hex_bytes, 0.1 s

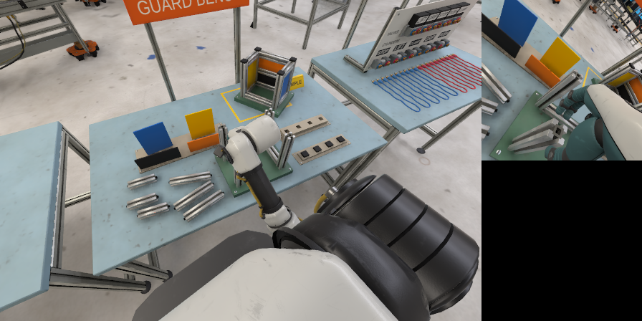R -10 530 400, 2 100 2, -45 -1 89, 48, tips 15 15 125, 24 78 126, 7 79 126, -10 40 65, -22 39 59. Base. Head -35 55. Camera 766, 0 82 57, 100 0 0

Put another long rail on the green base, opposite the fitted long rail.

8038017848008008007F0800800800800800800800800800800800800800800800800800800800800
